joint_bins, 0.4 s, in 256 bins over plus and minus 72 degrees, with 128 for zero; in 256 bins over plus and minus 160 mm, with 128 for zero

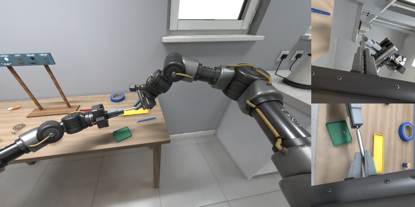R joints 100 18 -85 93 -61 -3 -125, 610 16 163, 33 52 -79, 84 22 50, 9. L joints 62 46 -70 100 -10 24 -20, 595 93 153, 25 -97 1, 0 1 100, 4. Torso joints 605. Camera 137 -13 517, 80 -12 -58, -15 -99 0

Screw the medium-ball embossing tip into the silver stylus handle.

128 128 128 128 128 128 128 0 135 129 115 128 138 128 47 0 128
